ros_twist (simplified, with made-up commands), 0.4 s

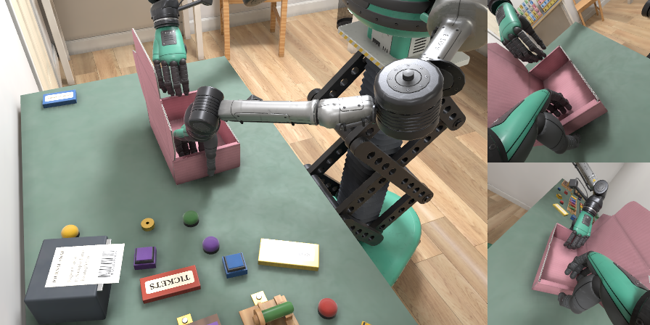R 507 -113 897, -6 3 -100, 23 97 2, 37, tips 15 21 124, 21 73 125, 4 73 125, -12 73 121, -28 76 109. L 521 102 829, -1 9 -100, -5 99 10, 50, tips 15 -15 124, 21 -79 125, 4 -79 125, -13 -80 122, -28 -82 109. Base. Camera 698 795 1482, -27 -69 -68, -93 36 0

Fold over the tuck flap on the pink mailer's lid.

right_twist: {linear: {x: 0.021, y: 0.039, z: 0.117}, angular: {x: -0.07, y: -0.10, z: -0.62}}
right_gripper: {position: 0.032}
right_thumb: {thumb_x: 0.000, thumb_y: 0.009, thumb_z: 0.000}
right_index: {index_x: 0.000, index_y: 0.000, index_z: 0.000}
right_middle: {middle_x: 0.000, middle_y: -0.003, middle_z: 0.000}
right_ring: {ring_x: 0.000, ring_y: -0.005, ring_z: 0.000}
right_little: {little_x: -0.001, little_y: -0.006, little_z: 0.000}
left_twist: {linear: {x: 0.003, y: -0.012, z: 0.004}, angular: {x: 0.03, y: 0.00, z: 0.08}}
left_gripper: {position: 0.065}
left_thumb: {thumb_x: 0.000, thumb_y: 0.015, thumb_z: 0.000}
left_index: {index_x: 0.000, index_y: -0.014, index_z: 0.000}
left_middle: {middle_x: 0.000, middle_y: -0.015, middle_z: 0.000}
left_ring: {ring_x: 0.000, ring_y: -0.015, ring_z: 0.000}
left_little: {little_x: 0.002, little_y: -0.013, little_z: 0.000}
cmd_vel: {linear: {x: 0.000, y: 0.000}, angular: {z: 0.000}}
